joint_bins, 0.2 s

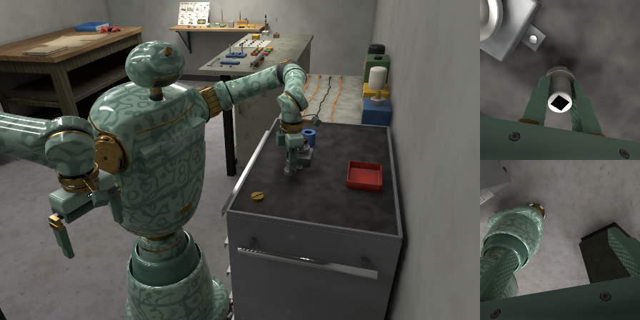R joints 35 131 -11 122 164 -106 52, 308 -417 152, -4 -1 -100, 0 -100 1, 110. L joints 124 45 -102 114 -107 106 -105, 453 188 45, 0 0 -100, 65 -76 0, 25. Torso joints 255. Base. Camera 879 -722 628, -49 72 -49, 84 54 -4

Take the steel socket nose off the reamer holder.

128 128 128 128 128 128 128 255 127 128 128 128 127 127 129 0 128 128 128 128
